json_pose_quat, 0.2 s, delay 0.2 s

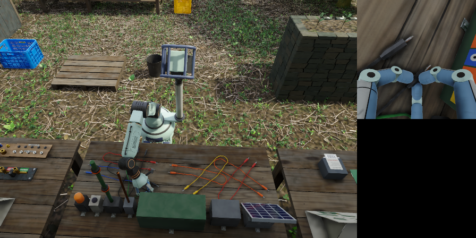R 638 63 5, 25 45 -86, 96 -3 26, 11, tips 0 -14 131, 11 6 130, -11 8 132. Base. Camera 1262 279 1359, -67 -4 -74, -6 100 0
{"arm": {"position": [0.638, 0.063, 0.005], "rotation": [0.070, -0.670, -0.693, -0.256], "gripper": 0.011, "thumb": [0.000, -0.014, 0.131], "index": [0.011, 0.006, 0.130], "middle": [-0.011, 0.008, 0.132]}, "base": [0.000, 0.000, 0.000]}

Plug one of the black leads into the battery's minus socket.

{"arm": {"position": [0.639, 0.063, 0.011], "rotation": [0.068, -0.668, -0.695, -0.258], "gripper": 0.000, "thumb": [0.000, -0.013, 0.130], "index": [0.009, 0.005, 0.129], "middle": [-0.008, 0.004, 0.129]}}
